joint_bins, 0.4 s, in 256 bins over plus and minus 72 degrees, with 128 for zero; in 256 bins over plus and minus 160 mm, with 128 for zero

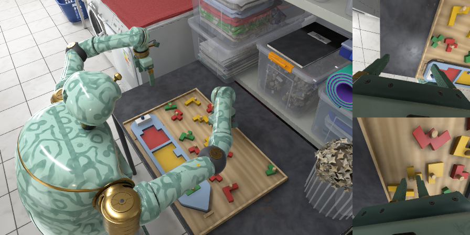R joints 97 0 -79 52 -142 112 97, 640 -6 50, 0 0 -100, -99 -13 0, 25. L joints 107 72 -77 109 139 -127 82, 494 383 170, 0 0 -100, -1 -100 0, 110. Torso joints 160. Base. Camera 131 -606 1014, 30 60 -74, 85 -52 -7

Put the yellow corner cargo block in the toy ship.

126 127 128 126 128 126 129 0 128 128 128 128 128 128 128 255 128 128 128 128
